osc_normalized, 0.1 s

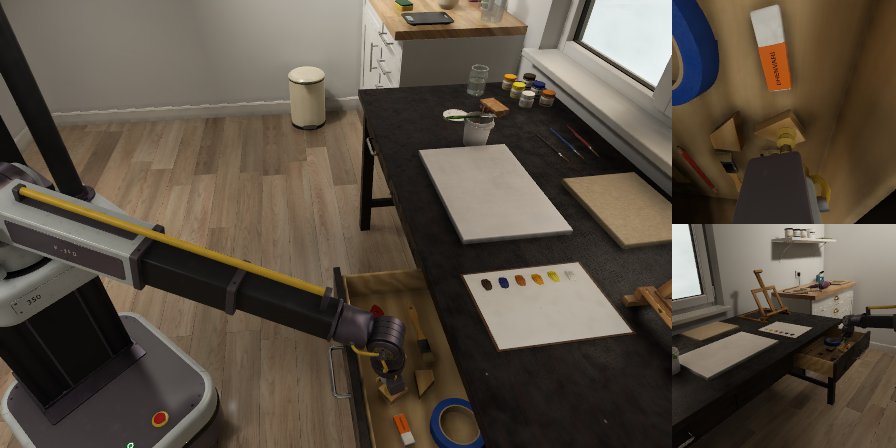R 787 343 18, 8 8 -99, -52 -85 -11, 40. Camera 1010 -124 915, -48 60 -65, 78 62 0

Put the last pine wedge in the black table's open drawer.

[0.002, 0.001, 0.075, 0.003, -0.015, 0.000, -1.00]
